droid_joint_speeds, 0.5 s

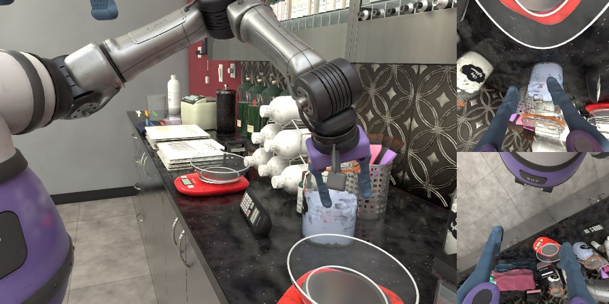R joints 141 6 -90 86 -39 98 -97, 306 36 406, 0 0 -100, 0 100 0, 100. L joints -53 144 38 96 -88 78 -19, 541 381 134, 13 49 -86, -90 -31 -31, 50. Torso joints 277. Camera 596 -212 354, -41 88 -26, 91 42 1

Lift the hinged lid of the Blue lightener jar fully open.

[0.00, 0.00, 0.00, 0.00, 0.00, 0.00, 0.00, 0.00, 0.03, 0.00, 0.11, -0.04, 0.04, 0.12, -0.05, 0.50, 0.002]
